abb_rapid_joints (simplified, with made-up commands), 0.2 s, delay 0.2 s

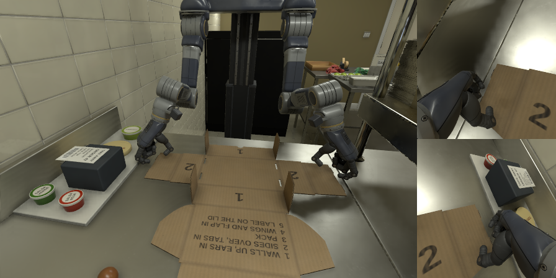R joints 6 28 -11 80 -16 -94 55, 537 -241 9, -13 17 -98, 59 -78 -21, 30, tips 16 16 107, 16 78 107, 6 44 74, -10 40 66, -22 39 60. L joints 6 24 0 85 -19 -93 47, 512 301 8, -12 -17 -98, -53 -82 21, 29, tips 16 -16 107, 16 -77 108, 6 -44 74, -10 -40 66, -22 -39 59. Torso joints 689. Base. Camera 1102 37 404, -87 -16 -46, -18 98 0
T_ROB_R: MoveAbsJ [5.5,28.1,-10.9,80.1,-15.8,-93.8,54.5], v10, fine, tool0;
T_ROB_R: g_MoveTo 30.2;
T_ROB_R: Set_thumb [15.9,15.8,106.9];
T_ROB_R: Set_index [16.1,78.2,107.4];
T_ROB_R: Set_middle [5.9,43.8,74.2];
T_ROB_R: Set_ring [-10.1,40.4,66.1];
T_ROB_R: Set_little [-21.5,39.4,59.6];
T_ROB_L: MoveAbsJ [6.2,24.4,-0.1,84.8,-19.2,-92.7,47.3], v10, fine, tool0;
T_ROB_L: g_MoveTo 29.5;
T_ROB_L: Set_thumb [15.7,-16.0,106.9];
T_ROB_L: Set_index [15.9,-77.3,108.0];
T_ROB_L: Set_middle [6.2,-43.6,74.5];
T_ROB_L: Set_ring [-10.1,-40.3,65.7];
T_ROB_L: Set_little [-21.6,-39.5,59.1];
Set_torso [689.3];
Set_base [0.0,0.0,0.0];

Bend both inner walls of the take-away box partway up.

T_ROB_R: MoveAbsJ [4.5,27.7,-11.1,78.9,-16.1,-92.6,56.1], v40, fine, tool0;
T_ROB_R: g_MoveTo 30.3;
T_ROB_R: Set_thumb [15.5,15.8,106.7];
T_ROB_R: Set_index [16.1,78.3,107.5];
T_ROB_R: Set_middle [5.9,44.0,74.1];
T_ROB_R: Set_little [-21.3,39.5,59.7];
T_ROB_L: MoveAbsJ [5.2,23.9,-0.5,83.9,-19.5,-91.8,49.0], v40, fine, tool0;
T_ROB_L: Set_thumb [15.8,-16.0,106.8];
T_ROB_L: Set_index [15.5,-77.7,108.4];
T_ROB_L: Set_middle [6.2,-43.6,74.6];
T_ROB_L: Set_little [-21.3,-39.5,59.2];
Set_base [0.0,-0.1,0.0];
